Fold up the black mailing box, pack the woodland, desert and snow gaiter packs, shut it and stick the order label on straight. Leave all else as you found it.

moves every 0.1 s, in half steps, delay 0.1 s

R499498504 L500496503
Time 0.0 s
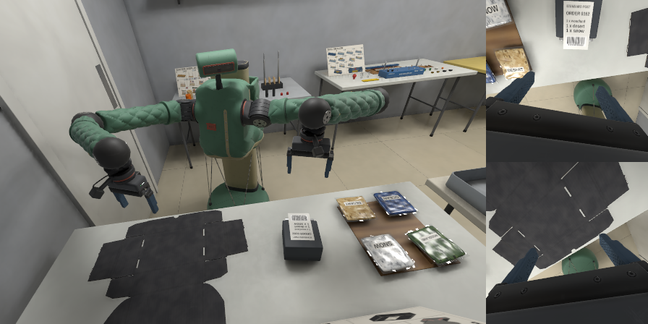C535 R404627375500600500404500527110e321589469 L545619396500600500404500527110e632592483

R500496503 B500500504
B501501514
B503502527
R501498501 B504504541
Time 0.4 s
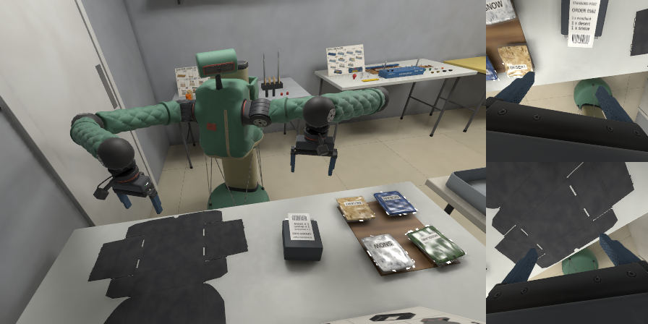C535 R410627373500600500403500524110e324589467 L550618399500600500403500524110e634592487

B505505553
B505505563
B506506570
B506507575
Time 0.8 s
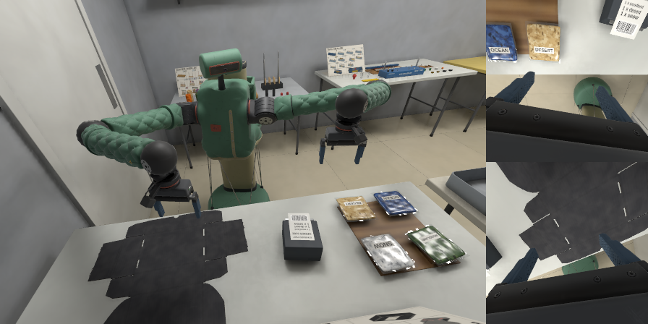C535 R446628364500600500400500508110e343589445 L580619413500600500400500508110e647592511

B506507576
B506506573
B506506571
L496496501 B506505562
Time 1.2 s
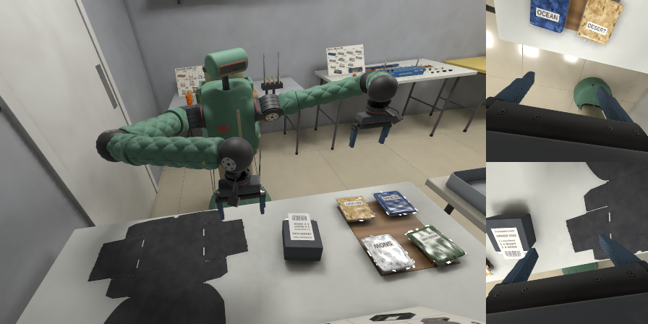C535 R495627363500600500401500486110e376589419 L615619440500600500401500486110e659592550

B505504552
B504504541
L496496501 B502503526
B501501513
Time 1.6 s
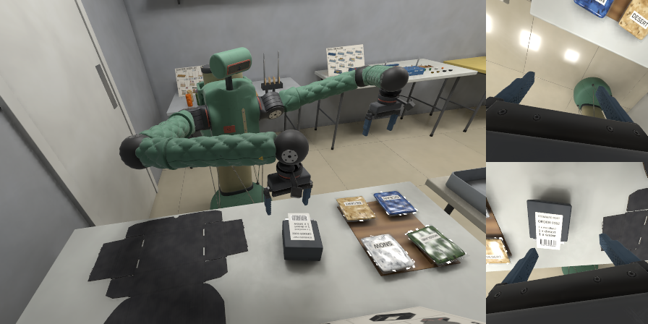C535 R526627368499600500404499472110e403589405 L634619460500600500404500472110e662592578

hold
hold
hold
hold
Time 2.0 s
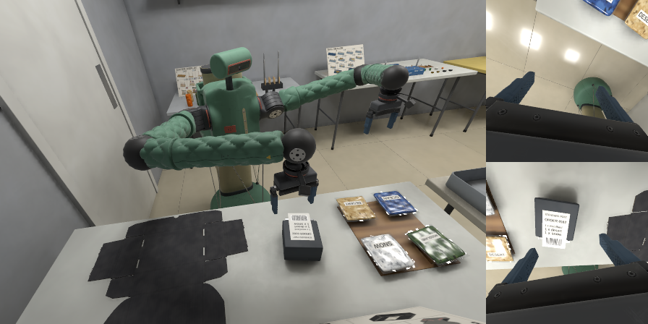C535 R528628368500600500404500471110e407589404 L635618462500600500404500471110e662591583

hold
hold
hold
hold
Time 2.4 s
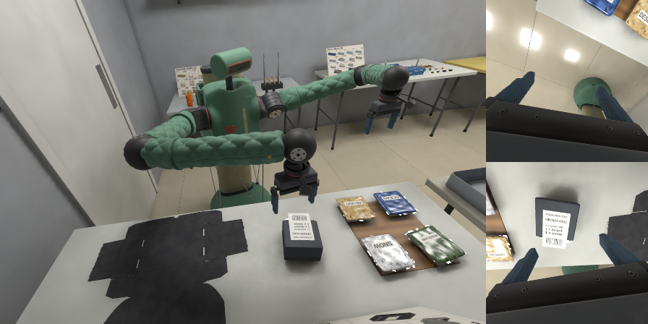C535 R528627368500600500404500471110e408589404 L635619462500600500404500471110e662592583

R499492501 L499492501
R499484501e514494497 L499484501e500484492
R497478503e514486497 L497476503e500474492
R497472503e511480497 L496470501e500466492
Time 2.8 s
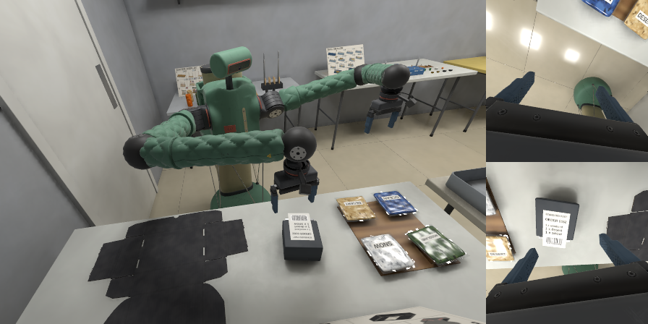C535 R528626368500600500404500471110e408588404 L635617462500600500404500471110e662591583

R497468503e514476497 L497466503e499464490
R497458500e514470497 L499460501e499458490
R497454500e514468497 L499454501e500456489
R499448501e516462499 L496448501e500450489
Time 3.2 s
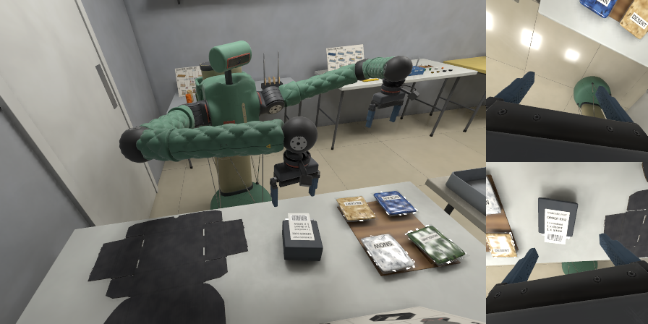C535 R528618368500600500404500471110e407581404 L635610462500600500404500471110e662584583

R497446503e516460499 L496446501e500450489
R497448503e516462499 L496448501e500450489
R496452501e514464497 L497452503e499450490
R499456501e514466497 L499454501e499452490
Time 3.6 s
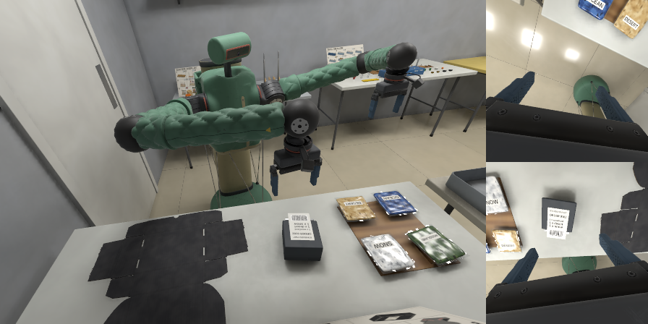C535 R528608368500600500404500471110e408571404 L635599462500600500404500471110e662574582

R499456501e514466497 L499454501e500454489
R497456503e514464497 L496456501e500452489
R496454501e514462497 L496454501e499450490
R496454501e516464499 L497452503e499452490
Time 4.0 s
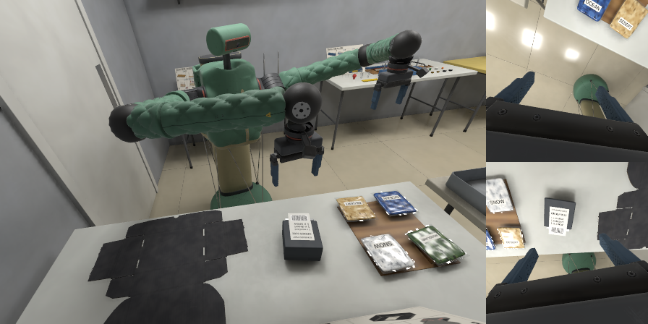C535 R528599368500600500404500471110e408562404 L635590462500600500404500471110e662565583

R497460503e517470497 L497458503e500458489
R499456501e517468497 L497456500e500454489
R499458501e517468497 L497458500e500454489
R496456501e514466497 L497456503e499452490
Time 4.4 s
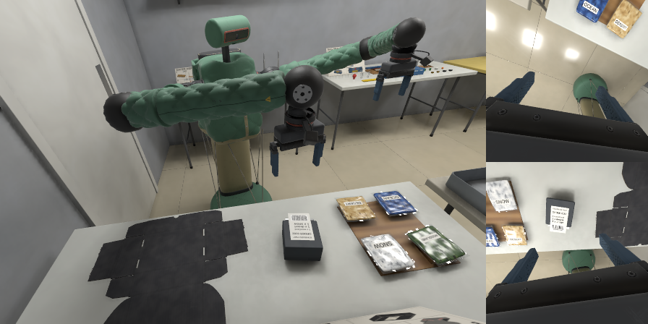C535 R528590368500600500404500471110e408554404 L635581462500600500404500471110e662557583

R496456501e514466497 L497456503e499454490
R497460503e516468496 L497458503e500456489
R497456503e517466497 L496456501e500452489
R497456503e517466497 L496456501e500452489
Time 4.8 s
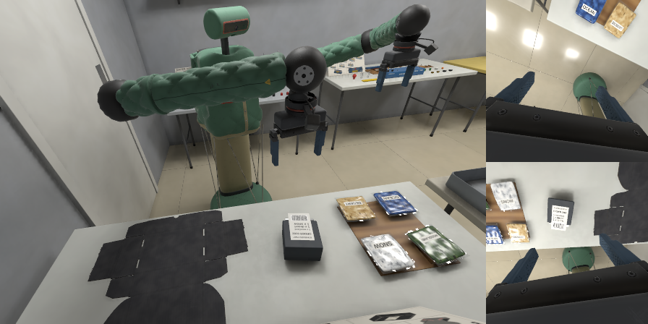C535 R528582369500600500404500471110e407545404 L635573462500600500404500471110e662548583

R497452500e517462497 L496450501e500450489
R496454501e517462497 L497454503e500450489
R497452503e517462497 L497450503e500448489
R497450503e517462497 L497450503e500448489
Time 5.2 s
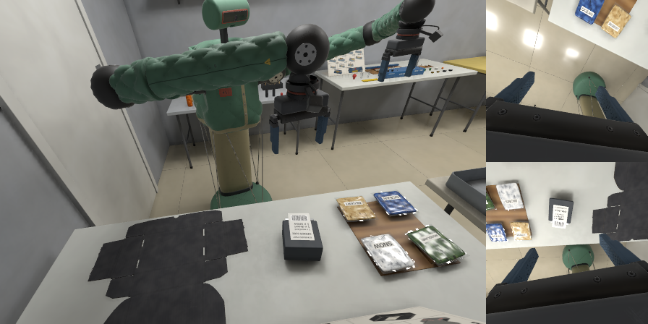C535 R528572368500600500404500471110e407536404 L635564462500600500404500471110e662539583

R497448503e517460497 L496448501e499446487
R496454501e517464497 L496454501e499448487
R496458501e517466497 L497456503e500452489
R499456501e517464497 L499454501e500452489
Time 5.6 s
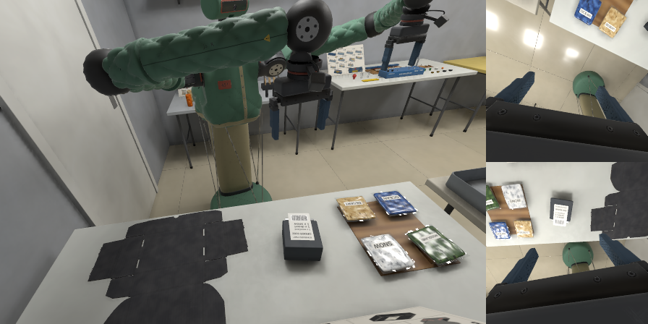C535 R528563368500600500404500471110e407526404 L635554462500600500404500471110e662529583

R499454501e517464497 L499454501e499450487
R497454503e517464497 L496454501e499450487
R496454501e517464497 L494452503e499450487
R496454501e517466497 L494454503e499450487
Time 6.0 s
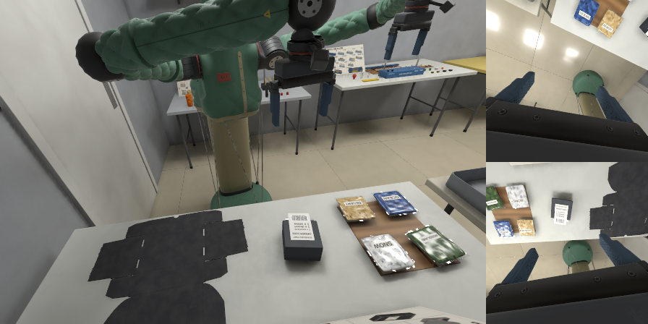C535 R528554368500600500404500471110e407517404 L635545462500600500404500471110e662520583

R497456503e517466497 L497456503e499452487
R497456503e517466497 L499456501e499452487
R497458503e518468496 L497458503e499452487
R497456503e518466496 L496456501e499452487
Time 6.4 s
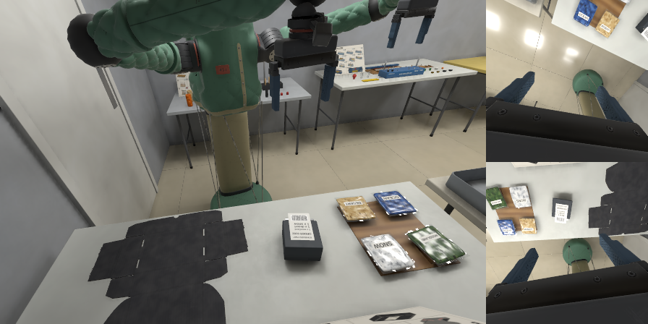C535 R528545368500600500404500471110e407508404 L636536462500600500404500471110e662511583

R496456501e517466497 L496454501e499450487
R496456501e517468497 L497456503e499452487
R496456501e520468497 L497456503e499452487
R497456503e520466497 L496456501e500454486
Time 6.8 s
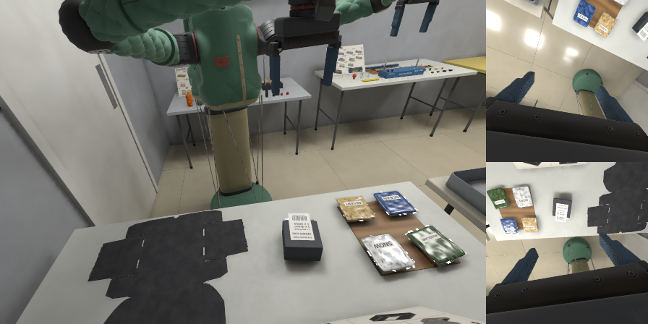C535 R528536368500600500404500471110e407500404 L636527462500600500404500471110e662503583

R497462503e518468496 L496460501e500454486
R497470503e517472495 L497468503e500456489
R496478501e518482496 L497476503e500464489
R496484501e518492496 L494484503e499476487
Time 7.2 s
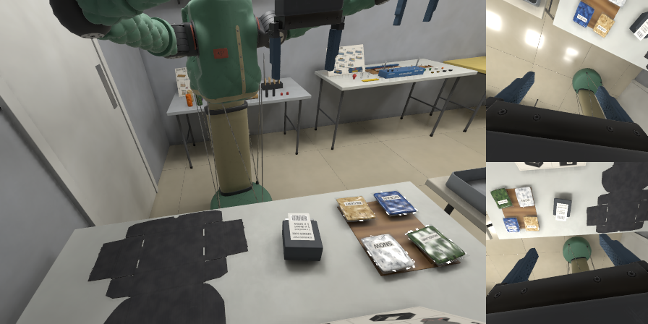C535 R528529368500600500404500471110e407491404 L636520462500600500404500471110e662494583

R497490503 L496488501
hold
hold
hold
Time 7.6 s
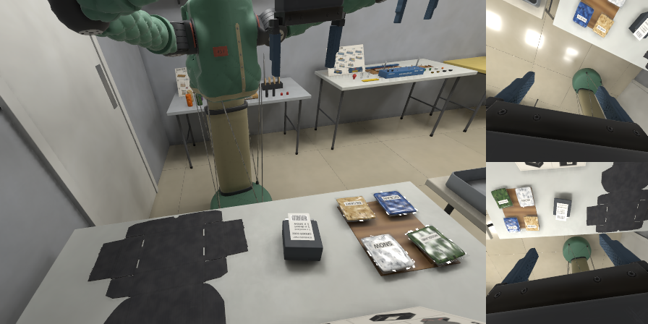C535 R528528368500600500404500471110e407489404 L636519462500600500404500471110e662492583

R452530494497500500460 L459528478499500499460
R410564484496502499460 L422560453496502499460
R384582475496504499460e411550500 L401574438496502499460e493456426
R389580477496502499460e419542506 L402572436496502499460e490454421
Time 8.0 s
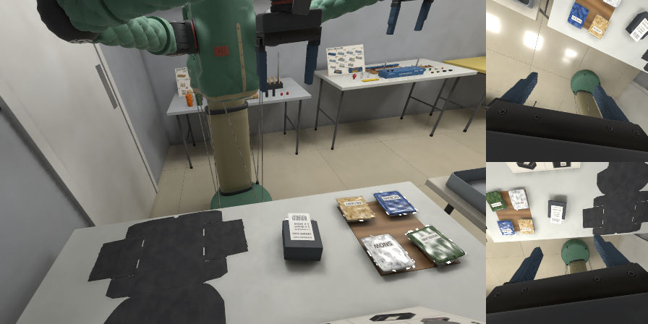C535 R517537366500600498404499472081e397494404 L626528456500600498404500472089e662490578

R394582480496502499460e422544509 L408574439496502499460e489462411
R398582484496502499460e422548511 L410578442494502500460e486468402
R403576486496502499469e425548514 L415574443493502501460e482468398
R398580484494504500500e422550520 L412576443494502500500e476468386
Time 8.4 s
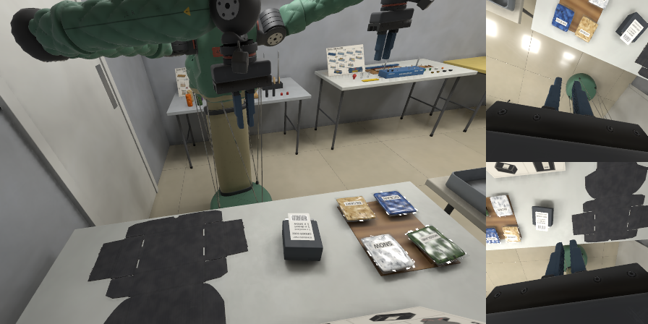C535 R494555361501600495404500473002e377502406 L606545442501600496404500473010e660481562

R394580483494504500500e425548523 L408576442494502500500e471474378
R394580480496502499500e427546526 L405574439494502500500e467482374
R393578478496502499500e430544529 L406574438494504500500e463488369
R394580480496502499500e436542529 L408574439493504498500e457494369
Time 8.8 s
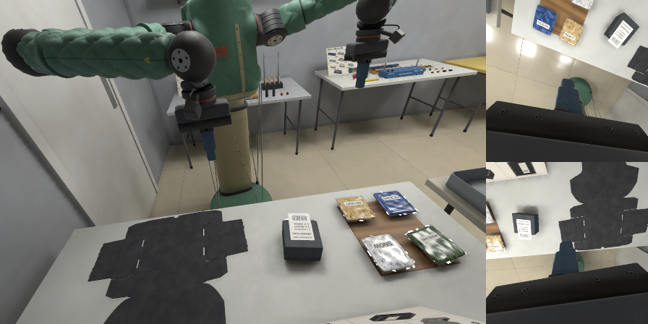C535 R473573357502600491403499475000e357511413 L587561429502600493403500474000e654476540

R396580481496502499500e437540533 L408576439e451502366
R397580483496502499500e443540533 L409574441494502500500e446512366
R397580483494504500500e444540534 L410576439494502500500e441520368
R400578483493504498500e450536535 L412576441494502500500e437526372
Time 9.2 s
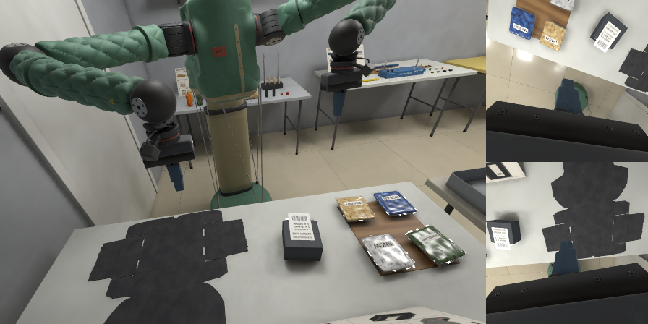C535 R450592353503599488403500477000e341519421 L567578416502599490403500476000e644475514

R400578483e454534533 L412576441493502498500e430530373
R397578483494502500500e458532532 L410574442493502498500e427536379
R398580481494502500500e463532531 L410576442494502500500e426548383
R398580481494502500500e467532529 L410578439494502500500e421556387
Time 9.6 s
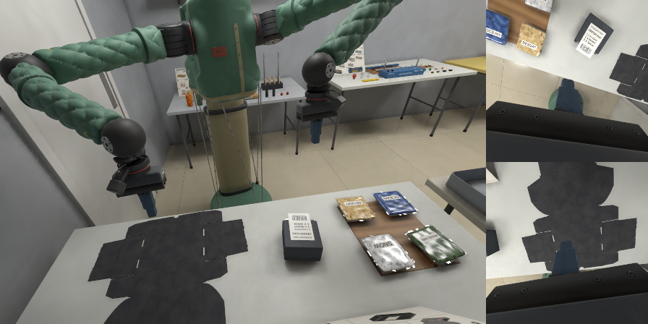C535 R428609348503599484402500479000e328526431 L548595403503599486403500478000e631479490

R400580483494502500500e473530526 L412576438494502500500e417558394
R400580483494504497500e477528525 L413576439494504500500e413562401
R398578481493504498500e480528522 L412576441493504498500e412568407
R400578483494502500500e486528517 L412574441493502498500e405570411
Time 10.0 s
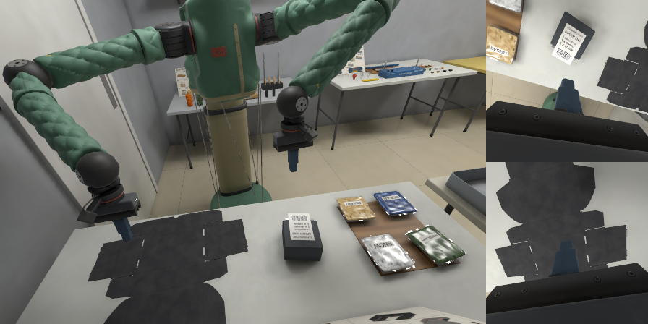C535 R406628344504598480402500481000e319531439 L529612390504599484402500480000e614489469

R401578484494502500500e490528513 L413574439494502500500e405574419
R400578483494502500500e496528510 L412576438493502501500e399580425
R406576483494502500500e500528506 L410576439493502501500e398584432
R415570484496502499500e507530499 L412574441493502498500e395584440
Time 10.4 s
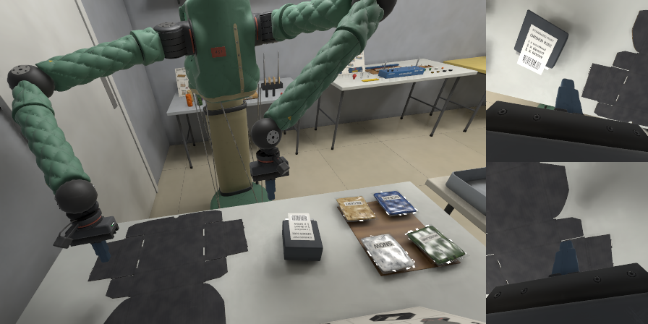C535 R384646339504597477402500482000e314536445 L510629376504598480402500481000e595502453

R427568487496502499500e511532492 L412576441493502498500e391592442
R438560491 L413574439493502498500e389596452
R466534497e516520488 L420572444494502500500e395594463
L426570449494502500500e396594470
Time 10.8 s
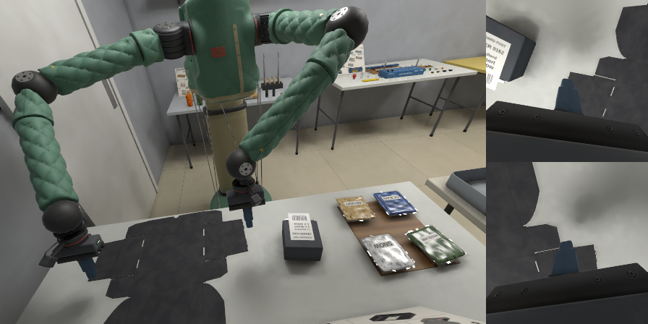C535 R369660336505597475401500483000e313540447 L491646363505597477402500482000e574518442

L437564458494502500500e403590477
L447558465e414586486
L472532480
L490508493
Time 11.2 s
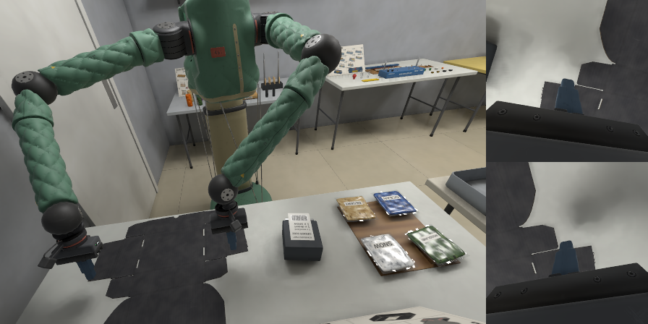C535 R369661336505597475401500483000e313541447 L478660355504597475401500483000e557532438

hold
hold
hold
hold
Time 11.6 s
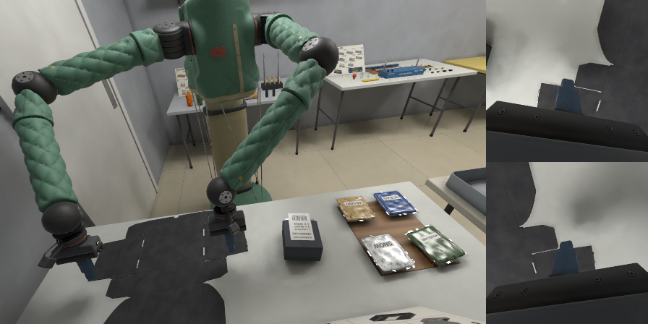C535 R369660336505597475401500483000e313541447 L478660354504597475401500483000e555534437

R503496503
R504494504 L504494504
hold
hold
R503494503
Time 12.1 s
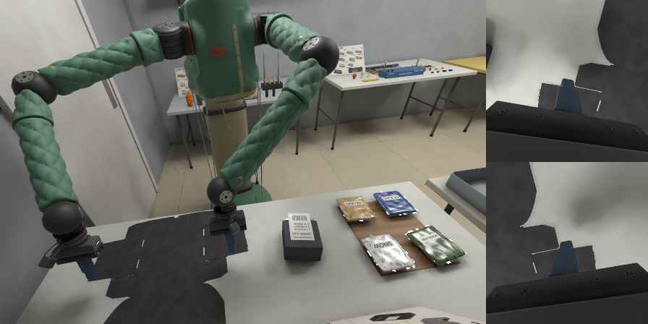C535 R369660336505597475401500483000e313541447 L478660354504597475401500484000e556534437

hold
R503502503 L501502501
R503522503 L500524503e493564507
R501544501 L501546504e489584508
R501556501 L503560506
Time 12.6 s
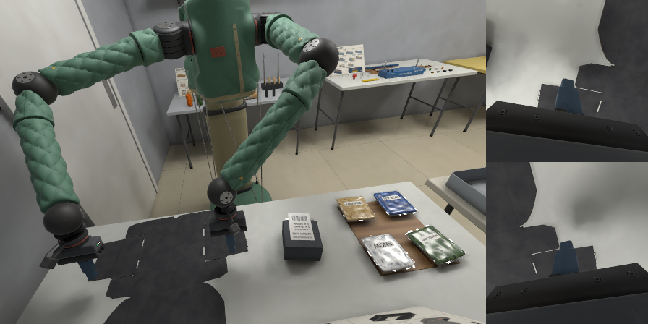C535 R369662336505597475401500483000e314541446 L478662354504597475401500484000e556537438

R501550501 L501552501
R501534504 L500536506
R501516504 L501518504
R499510504 L500512506
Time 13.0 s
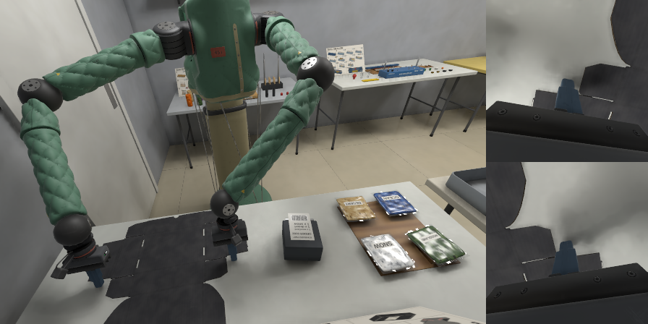C535 R370674336505597475401500483000e318546443 L478674354504597475401500483000e555548439

R501510504 L501510504
hold
hold
R503504503500500500500
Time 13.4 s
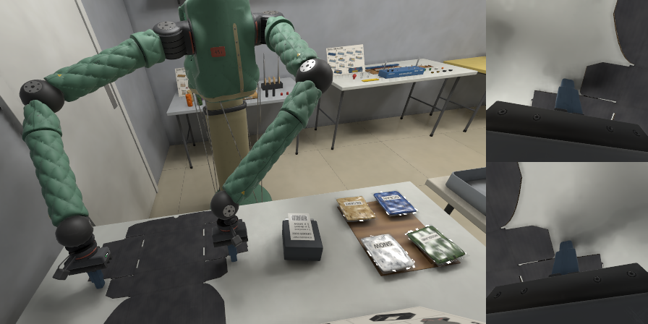C535 R369675336504597474401500483000e319548443 L478675355504597475401500483000e554550440

R506502506 L497502503
R508498511 L493500507
R515498524 L483500517
R522498537 L474500531e476510498
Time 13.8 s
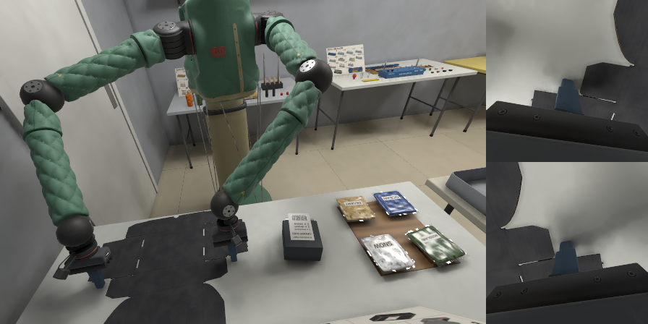C535 R369675337504596474401500484000e318548443 L478675355505597475401500483000e554550439

R516498548501502499500 L479500548500504500500e489504500
R509498558501504499500 L496500559501506501500
R512498558 L525500554e539520512
R523498550501502501500 L537500544501502501500e552534519
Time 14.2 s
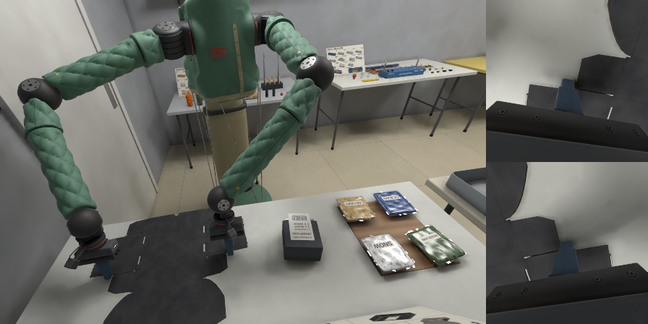C535 R372675345504596474401500485000e314546447 L475675362504596474401501485000e556547439

R535500544501502501500 L538500533501502501500
R540500539501502499500 L525500526
R524500530501502499500e510506490 L511500514501502499500
R508498523e509504492 L503500509
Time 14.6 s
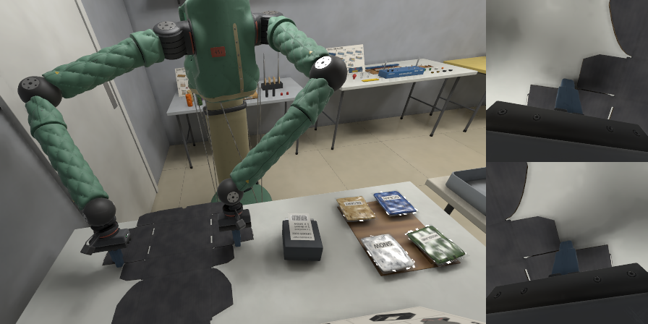C535 R378675354504596474401500486000e312546449 L481675369503596474401499487000e566549442

R503498517e509506492
Re511510489
hold
hold
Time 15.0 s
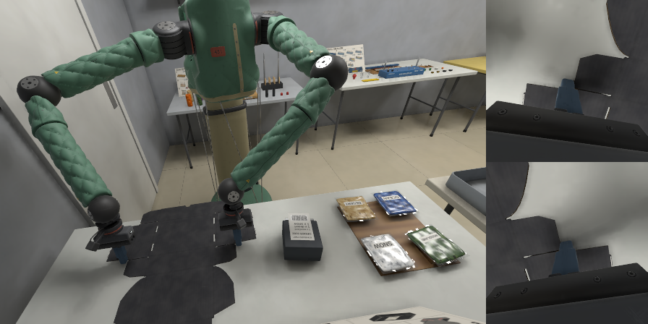C535 R379675357504596474401500487000e312545450 L482675370503596474401500488000e567548442

R492470494 L513470496
R483444483501500499500 L519442490500500500500
R490448479510498487500 L487434510494500500500e496466493
R503474480517496475500 L448448542487500498510e475472488
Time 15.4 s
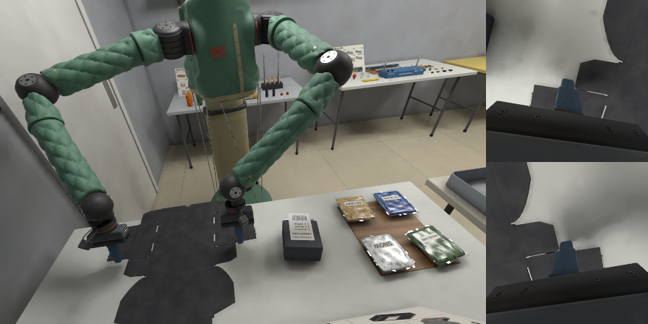C535 R377669354505597475401502487000e310543451 L484668368503596474401500487000e570545442

R506488480520494469500 L424466560486500497508e455488485
R506492480519494468500 L424476560486500497520e455502488
R509490480520494466500 L423490564484500498500e446514488
R512488483520494466500 L427502565482500498531e442522489
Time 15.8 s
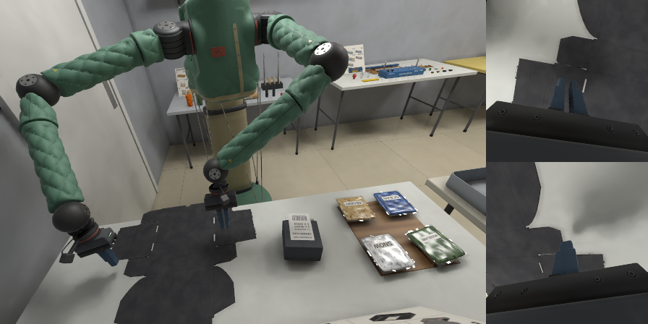C535 R378667350528596490405526485000e311544450 L468661380505593464401500488020e564539440

R512486483519492468500 L427506565482500498500e438528491
R512486483519492468500 L427506565483500497517e431534492
R509488483520494469500 L424506565483500497500e427534493
R509490483520494469500 L425508564482500498517e436554500
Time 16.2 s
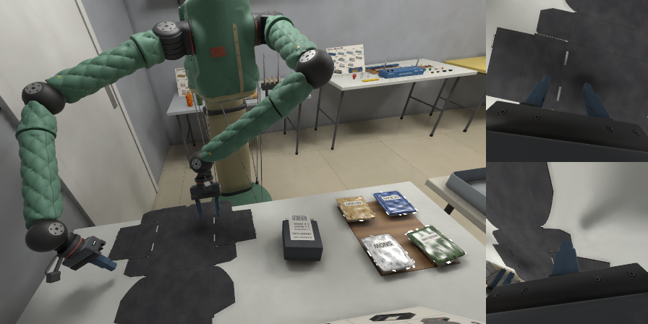C535 R380665345550586506415550486000e316550447 L452663394507587452401501487057e553543438

R509490483520494469500 L425510564482500498500e453588512
R509490483519494468500 L425508564482500498517e452594516
R510494485512496466500 L425508567483500497500e446596522
R512498486508500465500 L427510565483500497508e444596526
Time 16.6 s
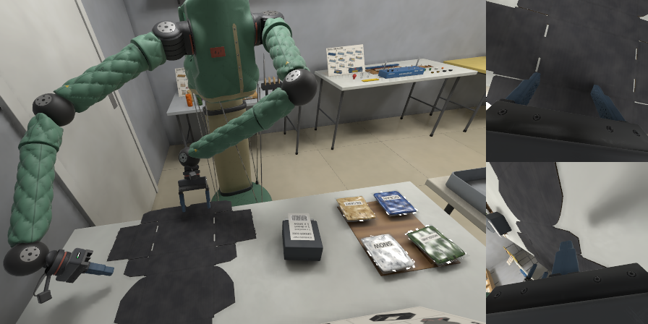C535 R381664341568570520430571491000e324559441 L436665407508580441401500487091e543556440

R509500489505502465500e568582478 L441526551484500498500e457606536
R510498487502502465500e577592481 L456540537489500500500e463598536
R510500490502502465500e589592477 L480538522492500500500e477570528
R511500489505502465500e607588469 L493520510493502498500e490544524
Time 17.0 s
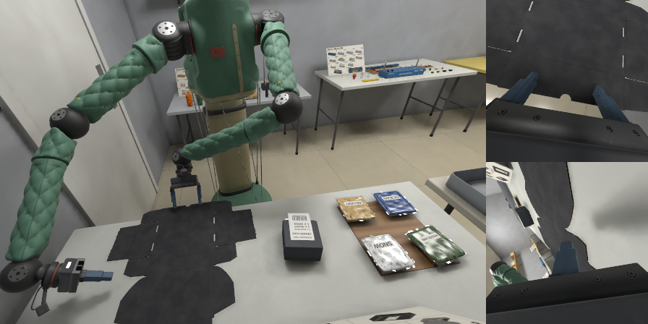C535 R383664337584550521451587493000e333572438 L424672417509575434401500487099e535577446

R511500492505502468500e619580462 L503512503494500500500e497536517
R513498496503502469500e638570453 L503510503496500501500e498532516
R508496503500502477500e618546458 L501512501496500499500e494526514
R508498509502502490500e583526467 L501514501496500499500e490520510
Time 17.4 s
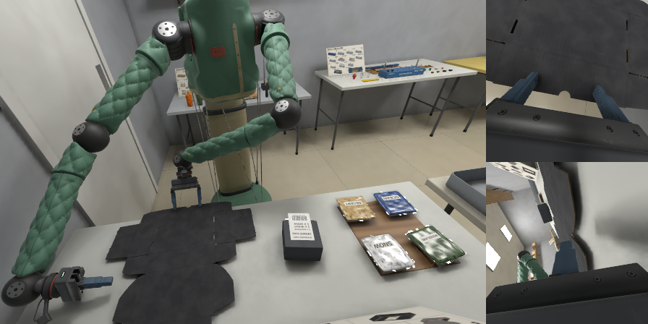C535 R385664335594528521473596496000e349586435 L424675417509572431401500487099e534584450

R518494510e547518480 L501510501
R541496511500500500500e530518493
R554498512e527522499
R556496512e528526500
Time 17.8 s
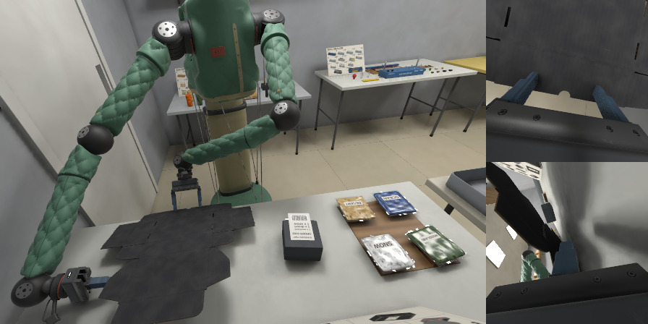C535 R390665336594525521475597497000e351589436 L424676417509570429401500487099e534586451

R558496511e530524499
R555498511e530518493 L503502500
R538496508e533512488
R518494505
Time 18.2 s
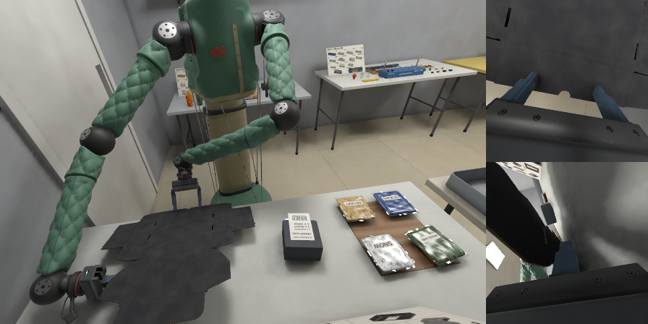C535 R401666337594525521475597497000e349593439 L424676417509570430401500487099e534586451

hold
hold
hold
L504494501
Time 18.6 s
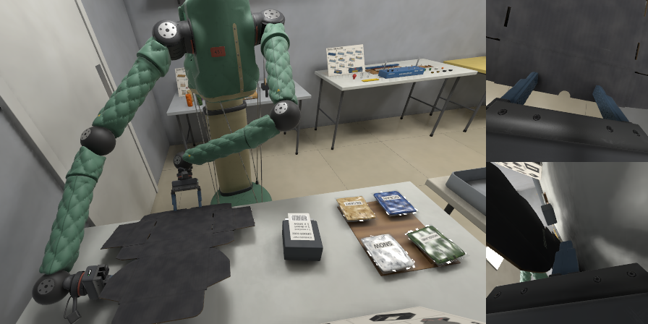C535 R402666337595525521475597497000e349593440 L424677417509570430401500487099e534586451

L504488501
L503482500
L503478494499500499500
L506464469490500498500e496476487
